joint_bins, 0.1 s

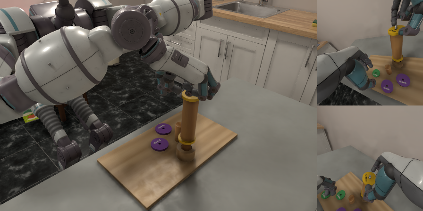R joints 121 37 -60 96 -101 74 -136, 825 -18 1060, -10 36 -93, 94 34 3, 33, tips 24 21 137, 24 95 139, 8 54 92. L joints 140 39 -89 124 66 -103 118, 687 77 978, 9 -12 -99, -81 -58 -1, 42, tips 21 -26 153, 33 -89 154, 9 -89 154. Torso joints 273. Camera 1158 -514 1411, -56 62 -55, 73 68 2

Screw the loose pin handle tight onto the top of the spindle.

129 130 131 127 131 128 128 71 128 128 128 128 128 128 128 128 128 132 118 120 114 133 129 126 90 128 128 128 128 128 128 128 128 128 126
